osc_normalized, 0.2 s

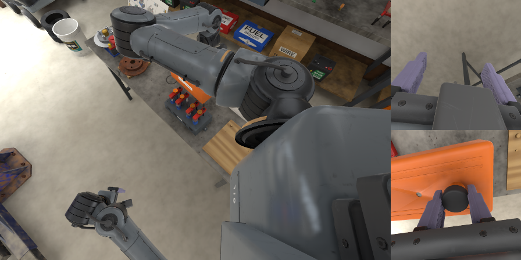R 173 -620 323, 4 -4 -100, -73 68 -6, 39. L 463 -8 277, 0 0 -100, 0 -100 0, 94. Base. Head -85 68. Camera 165 -57 996, 3 -37 -93, -100 -9 0

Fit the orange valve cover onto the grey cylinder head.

[0.083, 0.266, 0.067, -0.003, -0.022, 0.035, 0.37, 0.000, 0.000, 0.000, 0.000, 0.000, 0.000, -1.00, 0.000, 0.000, 0.000, 0.000, 0.000]
